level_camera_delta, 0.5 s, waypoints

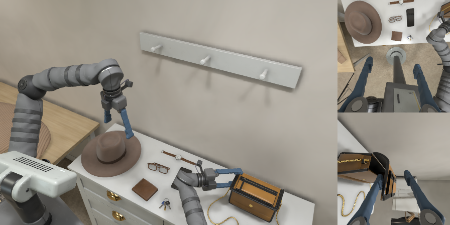R 307 977 734, 97 14 18, 12 -98 13, 65. L -205 695 770, 0 100 0, 74 0 -67, 124. Camera 1201, 0 63 78, 100 0 0

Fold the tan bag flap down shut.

R490560460591513516499 L500500500500500500500
